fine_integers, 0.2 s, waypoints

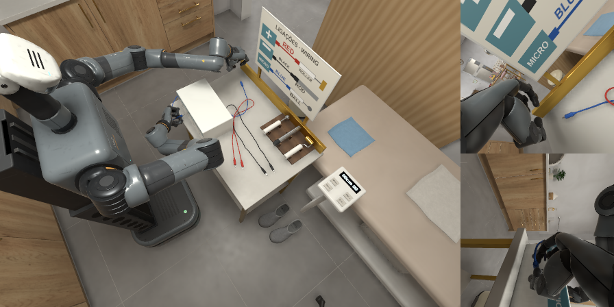R 369 186 852, 77 10 -63, 4 98 20, 0, tips 18 34 108, 25 56 109, 6 45 64, -13 42 57. L 732 266 942, 5 21 -98, -99 -9 -7, 10, tips 18 -28 107, 26 -65 109, 6 -44 75, -13 -40 67. Base. Camera 293 -487 1827, 19 35 -92, 88 -47 0
36916,18597,85220,1596,22577,2096,22,1760,3386,10756,2472,5580,10919,560,4536,6358,-1350,4227,5681,73221,26594,94208,-21792,19843,1489,1019,1754,-2775,10744,2559,-6489,10905,560,-4399,7502,-1311,-4032,6664,0,0,0

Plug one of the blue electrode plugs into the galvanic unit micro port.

37432,18114,84309,1693,22532,2160,0,2005,4788,10049,2376,4118,9929,560,4538,6349,-1327,4153,5719,73222,26587,94213,-21790,19842,1491,1023,1763,-2769,10738,2541,-6515,10901,560,-4401,7512,-1331,-4030,6673,6,3,1
